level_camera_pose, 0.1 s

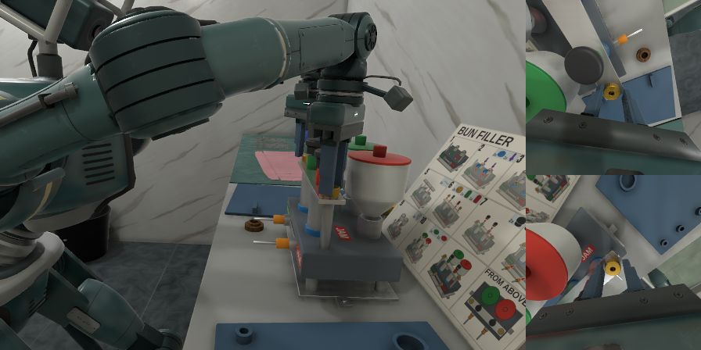R 112 143 506, 0 100 -1, -51 -1 -86, 33. L 106 144 740, -1 100 2, -79 -2 62, 33. Base. Camera 330, 1 26 97, 100 -5 0
R528536376500600499449499414033 L526536435499600502421498562033 B500500500

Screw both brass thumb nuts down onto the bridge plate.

R528536376500600499499499400033 L526536435499600502401499514033
